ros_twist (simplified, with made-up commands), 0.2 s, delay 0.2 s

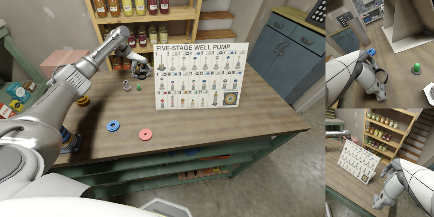R 564 -338 352, -15 25 -96, 86 50 0, 38, tips 13 14 127, 17 88 129, 7 47 80, -11 43 71. L 741 330 6, -20 -10 -97, -49 87 1, 29, tips 14 -19 124, 17 -81 123, 7 -48 74, -11 -43 66. Base. Camera 130 21 512, 62 18 -76, 28 -96 0

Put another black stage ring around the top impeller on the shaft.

right_twist: {linear: {x: 0.000, y: 0.000, z: 0.000}, angular: {x: 0.00, y: 0.00, z: 0.00}}
right_gripper: {position: 0.038}
right_thumb: {thumb_x: 0.000, thumb_y: 0.000, thumb_z: 0.000}
right_index: {index_x: 0.000, index_y: 0.000, index_z: 0.000}
right_middle: {middle_x: 0.000, middle_y: 0.000, middle_z: 0.000}
right_ring: {ring_x: 0.000, ring_y: 0.000, ring_z: 0.000}
left_twist: {linear: {x: -0.004, y: 0.003, z: 0.136}, angular: {x: -0.02, y: 0.00, z: -0.02}}
left_gripper: {position: 0.014}
left_thumb: {thumb_x: 0.000, thumb_y: 0.000, thumb_z: 0.000}
left_index: {index_x: 0.000, index_y: 0.000, index_z: 0.000}
left_middle: {middle_x: 0.000, middle_y: 0.000, middle_z: -0.009}
left_ring: {ring_x: 0.000, ring_y: -0.003, ring_z: -0.005}
cmd_vel: {linear: {x: 0.000, y: 0.000}, angular: {z: 0.00}}
